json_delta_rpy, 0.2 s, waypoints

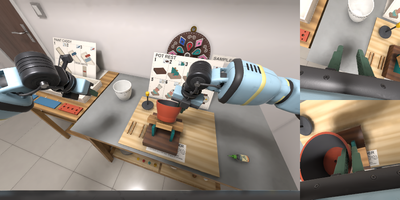R 502 -140 933, 12 7 -99, -37 -92 -11, 10. L 527 254 1015, 52 -10 -85, -19 -98 0, 31. Base. Head 0 47. Camera 179 0 1344, 68 0 -73, 0 -100 0

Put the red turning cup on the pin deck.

{"right": {"position": {"x": -3.0, "y": 1.0, "z": -4.0}, "rotation": {"roll": 0.3, "pitch": 0.0, "yaw": -0.1}, "grip": 0.00}, "left": {"position": {"x": -0.5, "y": -0.2, "z": -0.5}}, "base": {"forward": 0.1, "left": -0.2, "turn_left": 0.0}}
